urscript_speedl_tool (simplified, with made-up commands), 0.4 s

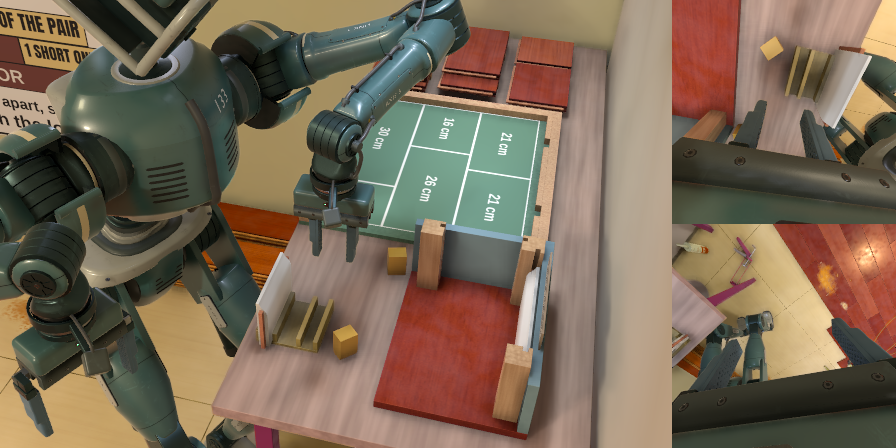R -288 773 610, 0 100 0, -65 0 -76, 110. L -1 847 942, 0 100 0, -96 0 26, 42. Base. Camera 1012, 0 65 76, 100 0 0

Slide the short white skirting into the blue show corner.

right: speedl(in_tool([0.000, 0.000, 0.000, 0.00, 0.00, 0.00]), a=5)
right: rq_move(0)
left: speedl(in_tool([0.027, 0.179, 0.047, 0.00, 0.00, 0.00]), a=5)
left: rq_move(157)
set_base([0.000, 0.000, 0.000])
